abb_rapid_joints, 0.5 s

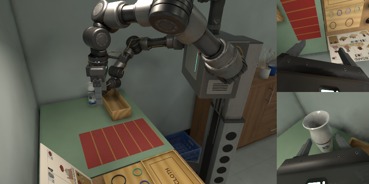R joints 84 23 -128 78 -32 -57 -21, 734 -302 103, 82 -32 -48, -36 -93 0, 78. L joints 132 28 -129 90 -75 36 144, 559 301 394, 0 0 -100, 0 100 0, 110. Torso joints 777. Camera 443 950 723, -3 -90 -44, -100 3 1
T_ROB_R: MoveAbsJ [84.0,23.0,-127.6,78.2,-31.6,-57.3,-21.1], vmax, fine, tool0;
T_ROB_R: g_MoveTo 77.5;
T_ROB_L: MoveAbsJ [131.6,28.3,-128.6,89.7,-74.5,35.9,143.9], vmax, fine, tool0;
T_ROB_L: g_MoveTo 110.0;
Set_torso [777.2];

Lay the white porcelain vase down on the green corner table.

T_ROB_R: MoveAbsJ [82.3,23.3,-126.9,74.5,-26.5,-55.0,-26.8], vmax, fine, tool0;
T_ROB_R: g_MoveTo 37.5;
T_ROB_L: MoveAbsJ [131.5,28.2,-128.5,89.7,-74.5,35.8,144.0], vmax, fine, tool0;
Set_torso [778.0];
